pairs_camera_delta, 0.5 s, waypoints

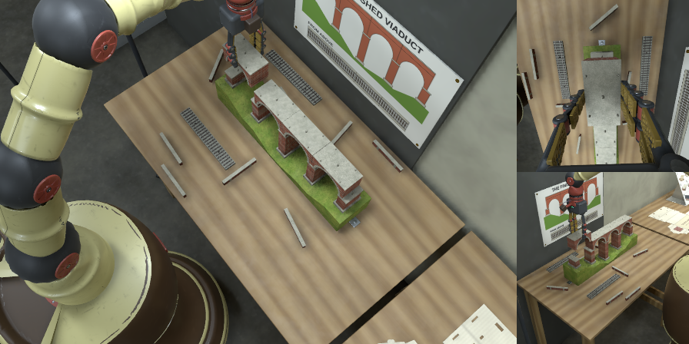R -32 -295 1234, 2 38 92, 78 -58 22, 57. Base. Camera 1298, -3 -38 -93

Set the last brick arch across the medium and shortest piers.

position x=+1 y=+17 z=+41 rotation rx=+0.2 ry=+0.3 rz=-0.1 grip=-9 | base forward=+0 left=+0 turn_left=+0.1
